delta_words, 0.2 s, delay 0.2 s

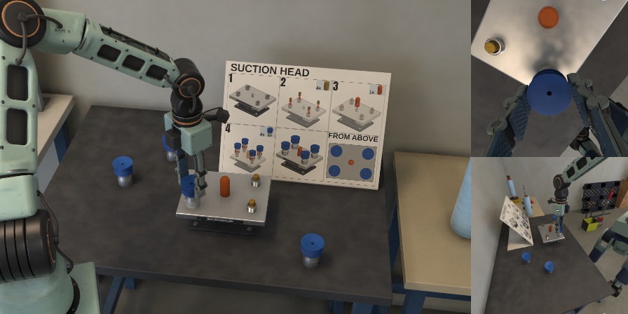R -100 965 1061, 0 100 0, 64 -1 -77, 49. Base. Camera 1930, 0 64 77, 100 0 0

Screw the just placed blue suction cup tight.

R right 1 open 11 B500500500
